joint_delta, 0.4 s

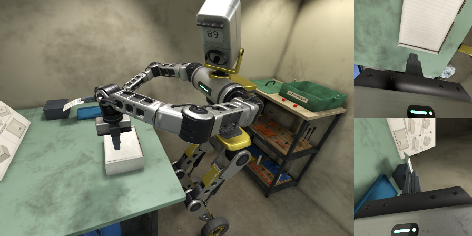R joints 73 59 -93 92 -18 -41 17, 654 -350 134, 99 -11 -13, 13 0 99, 0. L joints 100 24 -95 75 99 -91 -39, 521 110 146, 0 0 -100, -100 1 0, 0. Torso joints 345. Base. Camera 530 660 599, -35 -78 -52, -93 37 7

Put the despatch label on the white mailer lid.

R488478503666548318430499 L501500500500500500500500 B500500500
